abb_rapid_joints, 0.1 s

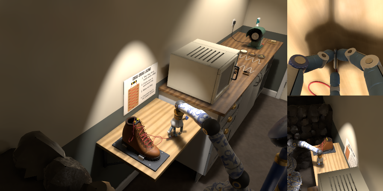R joints 4 36 -35 78 23 72 -164, 542 -224 826, 3 3 -100, -54 84 0, 26, tips 0 -10 146, 10 5 147, -36 20 147. Torso joints 327. Base. Camera 128 1117 2038, 38 -75 -54, -88 -48 5
MoveAbsJ [4.0,36.1,-34.9,77.7,23.2,72.0,-163.5], vmax, fine, tool0;
g_MoveTo 25.6;
Set_thumb [0.0,-9.8,146.0];
Set_index [9.6,5.4,146.7];
Set_middle [-36.3,20.4,147.1];
Set_torso [326.8];
Set_base [0.0,0.0,0.0];

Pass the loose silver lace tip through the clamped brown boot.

MoveAbsJ [5.5,37.1,-34.8,76.9,24.4,73.1,-165.0], vmax, fine, tool0;
g_MoveTo 10.6;
Set_thumb [0.0,-8.0,145.0];
Set_index [6.7,1.4,144.8];
Set_middle [-35.6,20.0,147.1];
